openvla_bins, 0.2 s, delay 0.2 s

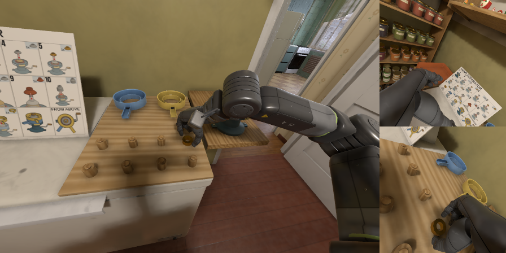R -6 37 416, -11 75 65, -69 -53 49, 29, tips 15 17 124, 16 78 125, 6 43 73, -10 40 65, -21 39 59. L -352 -38 -159, 2 -21 98, 99 13 1, 96, tips 15 12 123, 21 -106 124, 4 -106 125, -13 -107 122, -28 -104 102. Base. Head -20 24. Camera 328, 10 -76 -64

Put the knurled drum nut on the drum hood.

128 128 128 128 128 128 95 128 123 128 127 132 128 128 128 128 128 128 129 128 128 129 128 128 128 128 128 128 255 128 128 128 128 128 128 128 128 128 128 128 128 128 128 128 128 128 128 128 128
